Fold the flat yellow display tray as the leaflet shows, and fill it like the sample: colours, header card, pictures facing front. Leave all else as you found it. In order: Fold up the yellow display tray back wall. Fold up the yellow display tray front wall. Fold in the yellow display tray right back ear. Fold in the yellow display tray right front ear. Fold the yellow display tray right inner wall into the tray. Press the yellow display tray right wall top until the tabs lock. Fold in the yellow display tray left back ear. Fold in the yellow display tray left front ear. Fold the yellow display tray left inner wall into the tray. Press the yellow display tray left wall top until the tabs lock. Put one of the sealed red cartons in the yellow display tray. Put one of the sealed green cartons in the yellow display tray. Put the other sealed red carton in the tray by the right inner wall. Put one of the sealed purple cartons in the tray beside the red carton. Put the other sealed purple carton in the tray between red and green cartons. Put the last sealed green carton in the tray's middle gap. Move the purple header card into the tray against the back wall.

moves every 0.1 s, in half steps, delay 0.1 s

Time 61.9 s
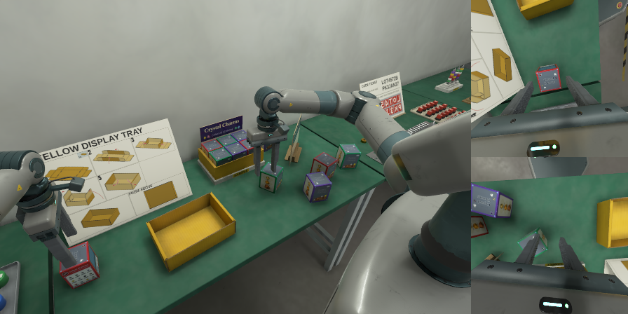C537 R529646422503599490405500468052e610594443 L392644341500600499546499411087e411574258

R641494568504512500500
R641494568504514500505
R641492568504514500500
R642494566505514498506 L501500498
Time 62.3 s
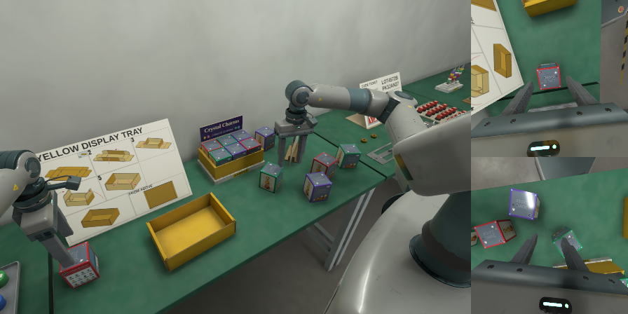C537 R553646433501600492403499474063e636592438 L392643341500600500549500413087e411574258

R642494566505512498500
R642494566505512498506
R642492566504512500500
R642492566506512501506
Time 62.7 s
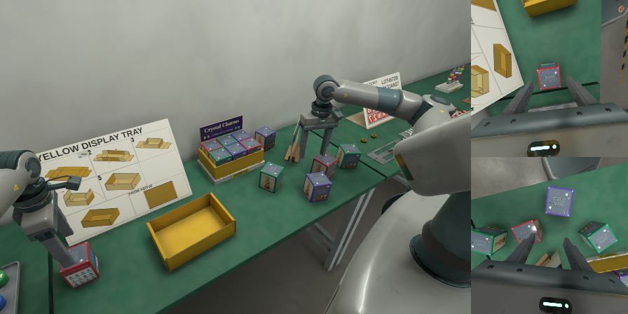C537 R577645445501600495402500482075e657592428 L392643341500600500549500413087e411574258

R642494566507514499500
R642494566507514499506
R641492568505514498500
R635492565505512498500
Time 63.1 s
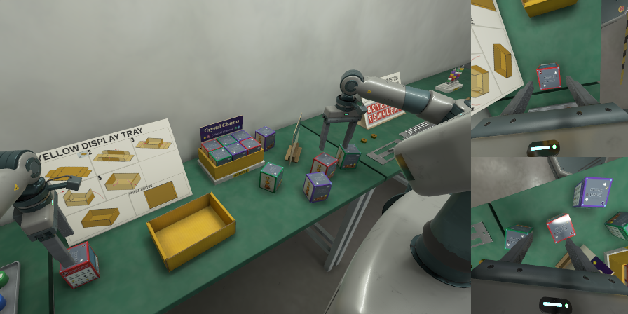C537 R600644456500600498401499489087e673590416 L392643341500600500549500413087e411574258

R606494548505510498500
R568496529
R530496512
R510498503
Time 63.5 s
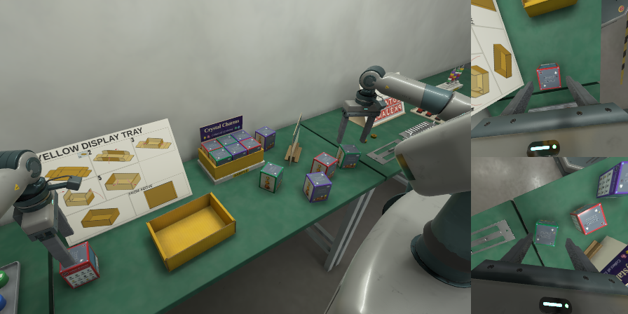C537 R620643466500600500400500496087e681588408 L392643341500600500549500413087e411574258

hold
hold
hold
hold
hold
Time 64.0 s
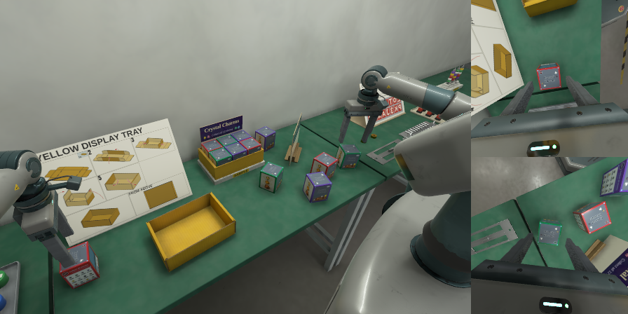C537 R621643466500600500400500496087e681588408 L392643341500600499549500413087e411574258

R498496496
R495496497 L498498495
hold
hold
hold
